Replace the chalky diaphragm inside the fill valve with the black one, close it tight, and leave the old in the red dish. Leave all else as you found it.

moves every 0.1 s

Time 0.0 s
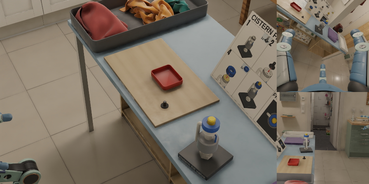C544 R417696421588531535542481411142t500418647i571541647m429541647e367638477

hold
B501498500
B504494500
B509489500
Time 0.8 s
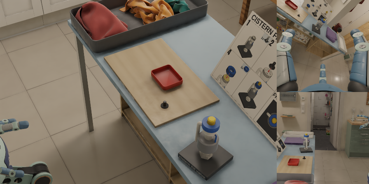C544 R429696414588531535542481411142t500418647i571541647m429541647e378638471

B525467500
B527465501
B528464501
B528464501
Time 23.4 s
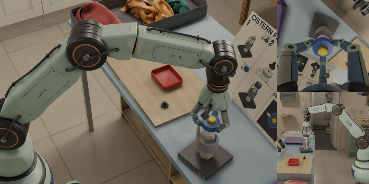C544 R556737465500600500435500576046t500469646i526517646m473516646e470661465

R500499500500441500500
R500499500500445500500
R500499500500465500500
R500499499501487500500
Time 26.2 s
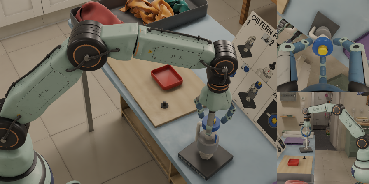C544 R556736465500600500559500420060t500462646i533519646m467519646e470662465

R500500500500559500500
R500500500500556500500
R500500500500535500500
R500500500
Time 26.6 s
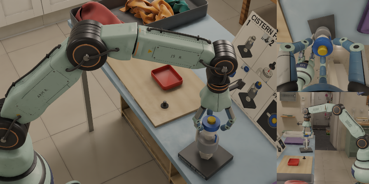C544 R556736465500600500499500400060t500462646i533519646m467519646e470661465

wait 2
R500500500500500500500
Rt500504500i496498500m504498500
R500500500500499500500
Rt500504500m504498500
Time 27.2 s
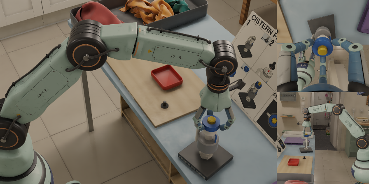C544 R556736465500600500499500400053t500465646i530517646m470517646e470661465

R500500500500499500500t500504500i496498500m504498500
R500500500500498500500t500504500m499500500
Rt500499500i497498500m499500500
R500500500500499500500t500510497i488493496m513492495
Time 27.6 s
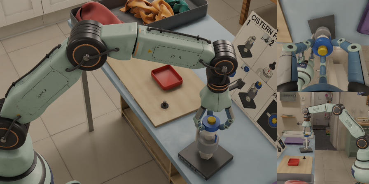C544 R556736465500600500501500400051t500466647i528517646m470517647e470661465

R500500500500499500500t500521492i475485488m527484488
R500500500500494500500t500530486i466480479m536480479
R500500500500474500500t500529487i467480480m534480480
R500499500500453500500
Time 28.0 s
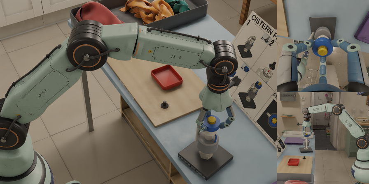C544 R556737465500600500528500404046t500468646i526516646m472516646e470662465

R500499500500444500500
R499499500500441499500
R499499500500440499500
R500499499500441500500
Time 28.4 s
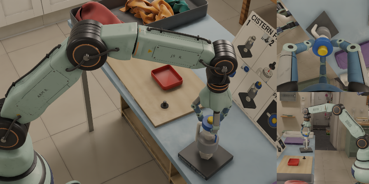C544 R556736465500600500592500461046t500469646i526516646m472516646e470661465

R500499499500442500500
R500499499500441499500
R500499499500440499500
R500499499500441500500
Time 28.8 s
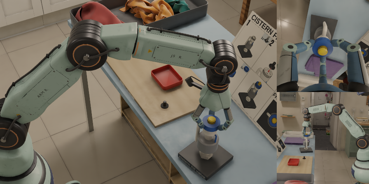C544 R556736465500600500588500547046t500469646i526516646m473516646e470661465

R500499499500440500500
R500499499500441499500
R500499499500441499500
R501499499500441499500
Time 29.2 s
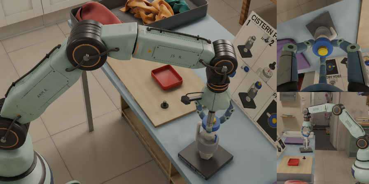C544 R556736465500600500519500598046t500469646i526516646m473516646e470661465

R501499499500441500500
R501499499500441499500
R501499500500441499500t500527488i469479480m533479480
R501499500500441499500
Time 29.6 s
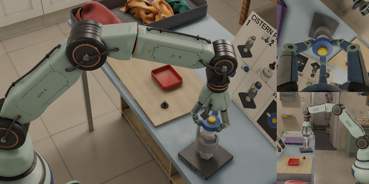C544 R556736465500600500435500576046t500469646i526516646m473516646e470661465

R501499500500440500500
R501499500500446500500
R501498500500465500500
R500497500
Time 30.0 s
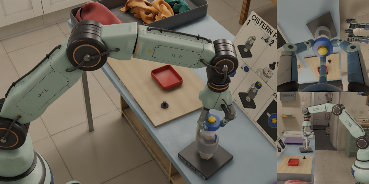C544 R556735465500600500402500522046t500469646i526515646m473516646e470662465

R500497500
hold
hold
hold
Rm532478481
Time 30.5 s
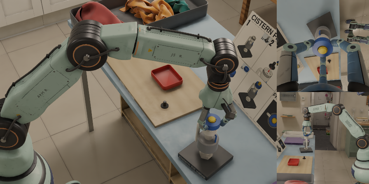C544 R556735465500600500403500522046t500469646i526515646m473516646e470662465

hold
R500501500
hold
hold
hold
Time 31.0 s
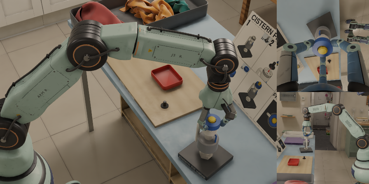C544 R556735465500600500403500522046t500468646i526515645m472516646e470662465

R500493500
R500485500
R499476503
R497470510
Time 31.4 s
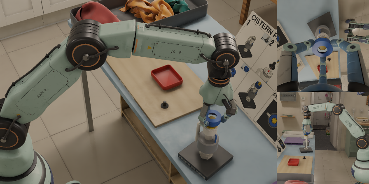C544 R556729465500600500403500523046t500468646i526514645m472516646e469661465

R493478527500502500500
R489493544500503500500
R487506552500504500500i469481482m532477480
R487515551500505500500
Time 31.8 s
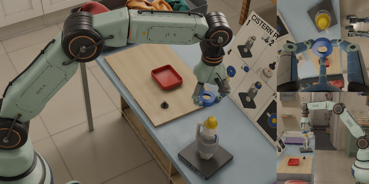C544 R552725481500600499404500526046t500468646i526514645m472516646e466658471

R489524547501505500500
R490531542501504500500
R490538539501505500500
R491541537500505500500
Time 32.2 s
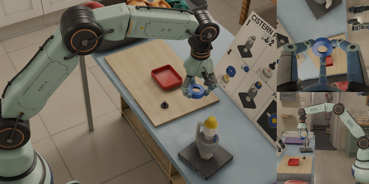C544 R548738500500600500406500533046t500468646i526514645m472516646e465659478

R491542535500505500500
R492542534501505500500
R492543533501504500500
R493544530500503500500
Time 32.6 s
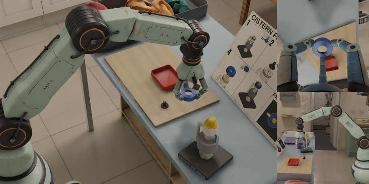C544 R544754514500600500408500539046t500468646i526514645m472516646e468664485

R495542521500502500500
R497538511501502500500
R499528504
R500517501
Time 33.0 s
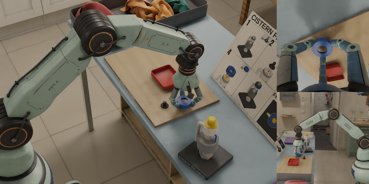C544 R542773522500600500409500542046t500468646i526514645m472516646e472670490

R499508500i469482482m532476480
hold
hold
hold
Rt500515495i484490493m518487493
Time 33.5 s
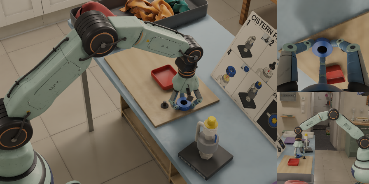C544 R542775522500600500409500542046t500468646i525515645m472515646e472671490

R500500500500499500500t500501500i499500500m501500500
R500500500500498500500t500498500i502501500m498501500
Rt500496500i503502500m497502500
R501500500500498500500t500493500i507504500m495503500
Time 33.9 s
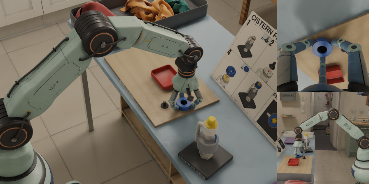C544 R542775522500600500409500540053t500464646i528516645m469517646e472671490

R501498500t500492500i508504501m494504500
R500488500t500496500m496503500
R500476499499500500500
R500463496497501497500
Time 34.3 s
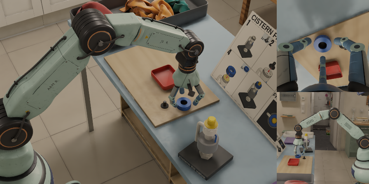C544 R542767521501600499408501540065t500459646i535520646m464520646e470669489

R501456491494503493500
R503453483491505488500
R504456476489505486500
R505457472488506483500
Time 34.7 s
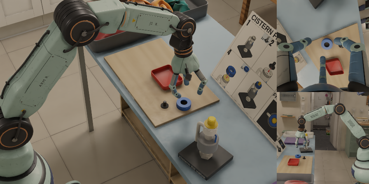C544 R544747513519597485413523544065t500459646i535520646m464520646e460658486

R506459470486506481500
R506462466485506479500
R506466463486506478500
R505473457487506478500
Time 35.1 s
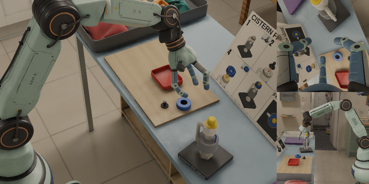C544 R548731497545582465430557543065t500459646i535520646m464520646e449649481

R504480453487506479500
R504488451489505481500
R504494451491504483500
R503497458493503487500
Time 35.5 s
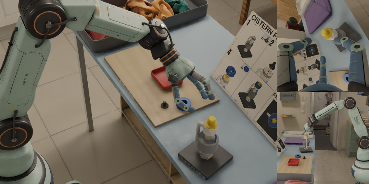C544 R550725476561562451451578538066t500459646i535520646m464520646e442644476

R502498469495502491500
R501500483
R500501494
hold
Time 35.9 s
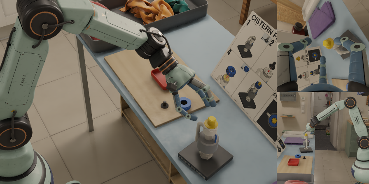C544 R550725470564557449456582536066t500459646i535520646m464520646e441644474

hold
R508508495t500505500i495497500m505497500
R515516491t500511500i490494500m510494500
R517518489t500511500i490494500m510494500
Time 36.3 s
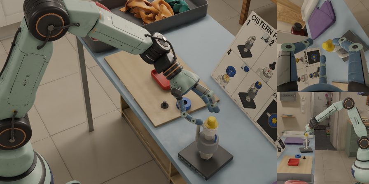C544 R554730467564557448456582536052t500466646i529517647m470517646e444645475

R513513490t500501500i499500500m501500500
R507507494500500499500t500503499i494497498m505497498
Rt500504500i497499500m504498500
Rt500503500i496498499m504498499
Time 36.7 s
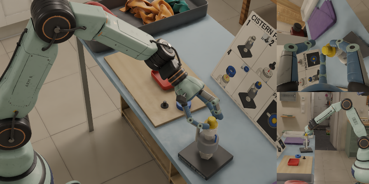C544 R557732465564557448456582536041t500471646i524514646m475514646e448647475

Rt500504499i494496498m506497498
Rt500496501i498498501m503499501
Rt500496501i498498501m502499501
Ri497499501m502498501
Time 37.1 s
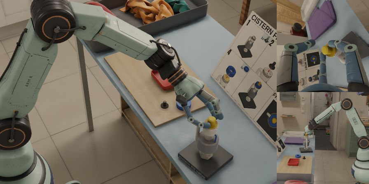C544 R557732465564556448456583536037t500469647i521512646m479513646e448647475

Ri497499500m502498500
Ri497499501m502498501
Ri497499501m503499501
Ri497498501
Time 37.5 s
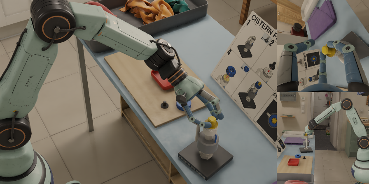C544 R557732465564556448456583536034t500468647i518511647m481511647e448647475

Rm503499500
Rm503499500
Ri497499500
Ri496500500m503499500
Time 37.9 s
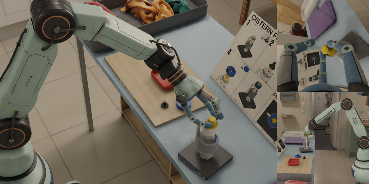C544 R557732465564556448456583536033t500468647i518510648m482510648e448647475

hold
hold
R501493500
R501485502
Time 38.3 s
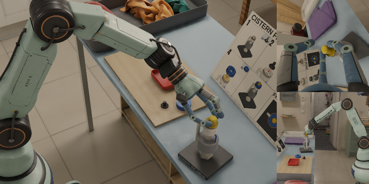C544 R557730465564556448456583536033t500468647i518510649m481510648e447647475

R502479510500499500500
R504478520500498500500
R508488535500497500500
R510503546500496500500
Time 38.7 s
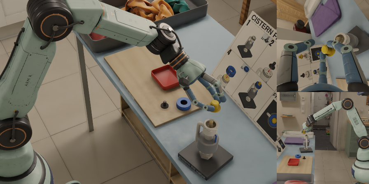C544 R560724476566557451455582534033t500468647i518510649m481510648e446647476

R511517548499495500500
R511527544500494500500
R509536537500493499500
R507542530500493499500
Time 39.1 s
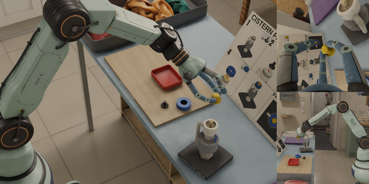C544 R564736494570556456452583529033t500468647i518510649m481510648e454654485

R507547527500493499500
R507548525500493499500
R505549521500494499500
R504549518500495500500
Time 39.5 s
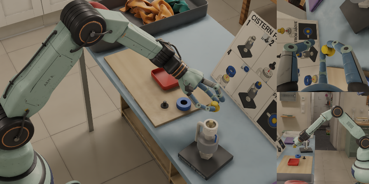C544 R566755504574555462451583525033t500468647i518510649m481510648e464664493

R503544512500496500500
R502539506
R500528502
R500516500
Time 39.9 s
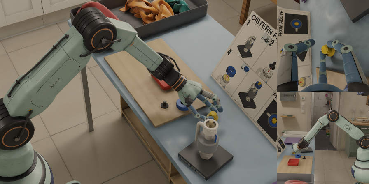C544 R567772507575555464450583523033t500468647i518510649m481510648e470673498

R500507500500499500500
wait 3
Ri498500500m502500500
R500499500i500500501m501500500
R500498500t500498500i502501500m498501500
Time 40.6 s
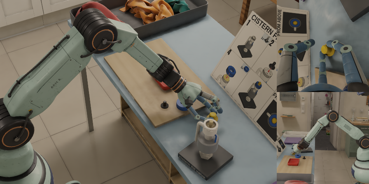C544 R567773507576555465450583523033t500468647i518509649m481510648e471674498

Rt500495500i504502499m496502499
R500499500t500496500i509506498m490506499
R499496500t500501500i509506498m492505499
R495487501t500505500i506504499m496504499
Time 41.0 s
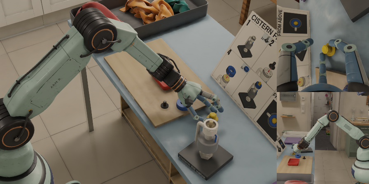C544 R567772507576555465450583523046t500464647i525514648m474514647e470673498

R491476502t500506500i502502499
R485464498501502500500
R480458491500504500500i499500500m501500500
R478458481500505501500
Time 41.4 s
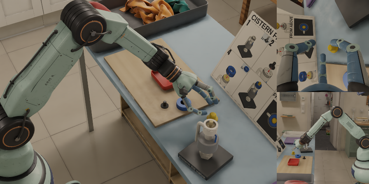C544 R561758506575555463451583525045t500470647i527515647m474515647e462663494

R477461472500506501500
R477463467500507501500
R477464466500508501500
R477464466500508501500
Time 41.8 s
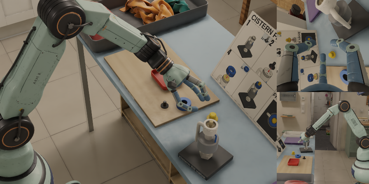C544 R552744495571556458452583529044t500470647i526515647m474515647e450651484

R479465466500508500500
R488469463500507500500
R499474460500507501500
R511486467500505501500
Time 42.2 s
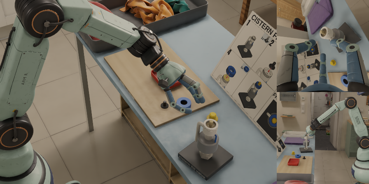C544 R545728477566557450455582535044t500470647i526515647m474515647e440644475

R518495477499503500500
R513500488
R505500496
hold
